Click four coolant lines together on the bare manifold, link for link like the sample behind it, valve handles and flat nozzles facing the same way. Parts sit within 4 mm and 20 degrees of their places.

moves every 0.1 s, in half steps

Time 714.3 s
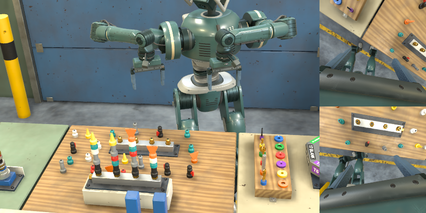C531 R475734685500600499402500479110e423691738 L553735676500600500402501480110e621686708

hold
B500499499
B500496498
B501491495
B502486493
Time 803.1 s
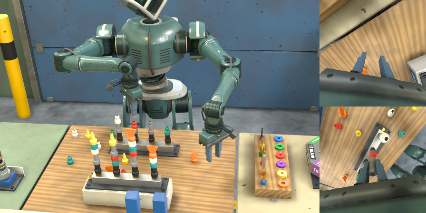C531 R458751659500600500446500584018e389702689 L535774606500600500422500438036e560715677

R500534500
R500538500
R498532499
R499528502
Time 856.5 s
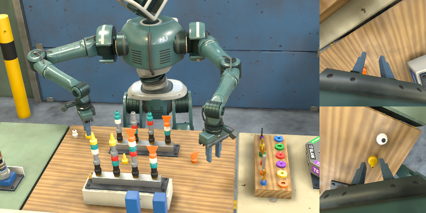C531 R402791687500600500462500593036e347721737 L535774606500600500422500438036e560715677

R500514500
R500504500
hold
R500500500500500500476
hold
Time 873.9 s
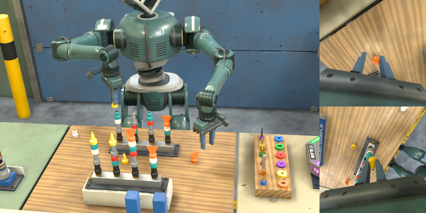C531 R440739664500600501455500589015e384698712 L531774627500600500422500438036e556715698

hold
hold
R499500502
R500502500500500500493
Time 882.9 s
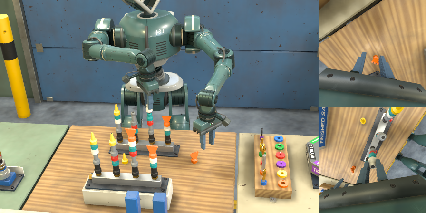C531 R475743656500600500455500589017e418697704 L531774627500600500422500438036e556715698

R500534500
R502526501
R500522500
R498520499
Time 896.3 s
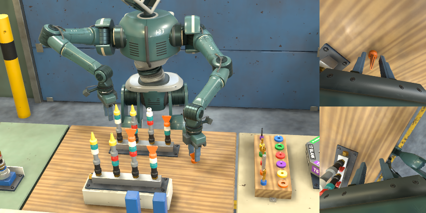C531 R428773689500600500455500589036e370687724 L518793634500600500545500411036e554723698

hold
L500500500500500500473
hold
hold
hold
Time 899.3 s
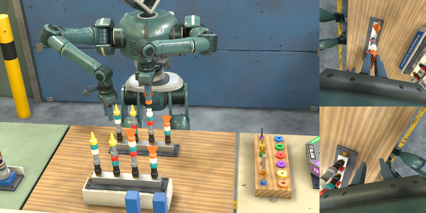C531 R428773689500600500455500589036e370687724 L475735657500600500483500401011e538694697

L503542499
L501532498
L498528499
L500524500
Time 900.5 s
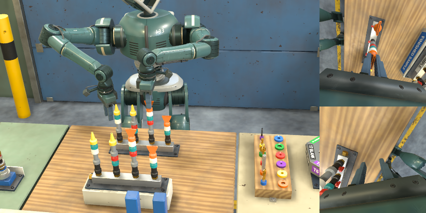C531 R428773689500600500455500589036e370687724 L475743657499600500483500401011e540699696

L501496498
L502496501
hold
hold
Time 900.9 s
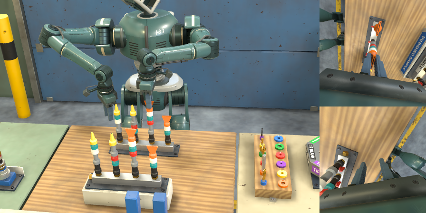C531 R428773688500600500455500589036e370687724 L475743657499600500483500401011e539699696

L500500500
hold
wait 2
L500500500500500500525
hold
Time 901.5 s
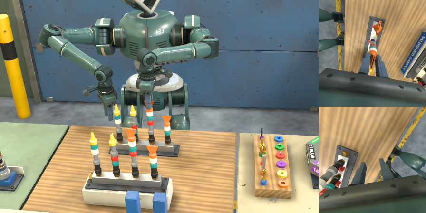C531 R428773689500600500455500589036e370687724 L475743657499600500483500401020e539698696

hold
hold
hold
hold
L500498500
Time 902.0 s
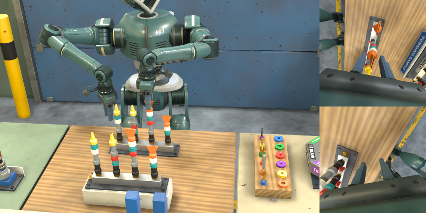C531 R428773689500600500455500589036e370687724 L475743657499600500483500401036e539698696

L507472500
L516440500
L547420506
L581424519
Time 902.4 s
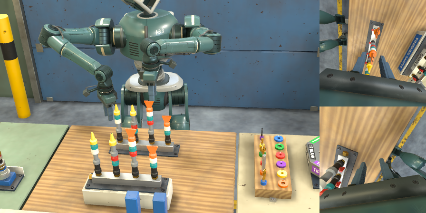C531 R428773689500600500455500589036e370687724 L482731658499600500483500401036e542694698

L601450545e602464536
L600486571e616478544
L576512585501500498500e602498540
L546524580e573510530
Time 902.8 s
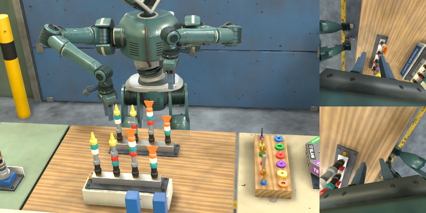C531 R428772689500600500455500589036e370687724 L500728672500600500483499401036e564690705

L519520550
L506510522
hold
hold
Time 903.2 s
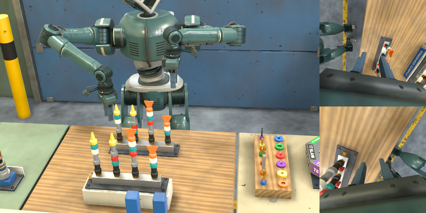C531 R428773689500600500455500589036e370687724 L501730677500600500483500401036e569691708

R490482506
R476464514
R453454526e449500552
R432458537e430516570
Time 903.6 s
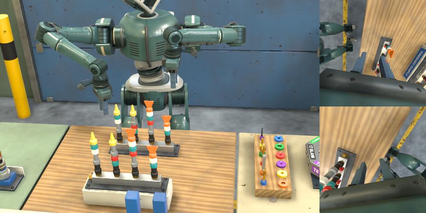C531 R421765692500600500455500589036e364686730 L501730677500600500483500401036e569691708

R432472534
R446486529
R472496516
hold
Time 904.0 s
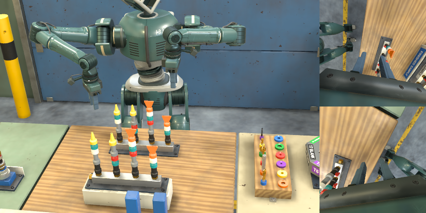C531 R412763698500600500455500589036e354689742 L501730677500600500483500401036e569691708

hold
hold
hold
hold
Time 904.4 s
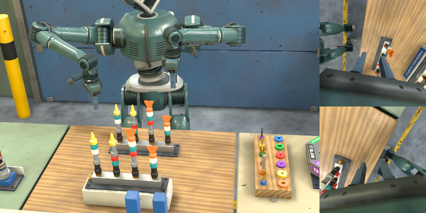C531 R412763698500600500455500589036e354689742 L501730677500600500483500401036e569691708

hold
hold
hold
hold
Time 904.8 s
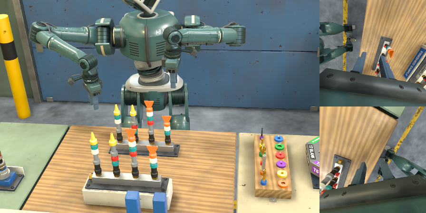C531 R412763697500600500455500589036e355689741 L501730677500600500483500401036e569691708

done
